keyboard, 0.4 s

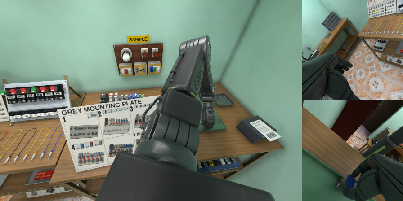R 320 566 395, 0 100 0, 3 0 -100, 9, tips 12 25 104, 12 57 105, 5 36 62, -8 34 56, -18 33 50. L -507 246 -214, 0 100 0, 97 0 -26, 81, tips 13 10 103, 18 -89 104, 3 -90 105, -11 -90 102, -24 -88 86. Base. Head -75 43. Camera 1407, 0 68 73, 100 0 0

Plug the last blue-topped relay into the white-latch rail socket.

R> r2 x9 thumb 2 16 -6 index 3 -17 -6 middle 0 0 -3 ring 0 0 -2 little 0 0 -2
